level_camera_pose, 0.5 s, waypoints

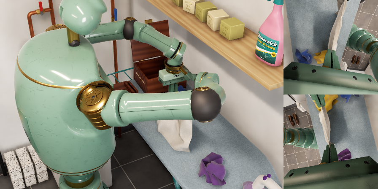R 177 952 1202, -17 92 34, 90 1 43, 2. L 115 949 1332, -1 100 -1, -91 -1 -42, 2. Base. Camera 2016, -1 58 82, 100 1 0
R544738551483592534590501543002 L529737583499600499409499458002 B500500500

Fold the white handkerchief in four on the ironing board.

R554747555483592534590500543000 L539746588500600499409500458003
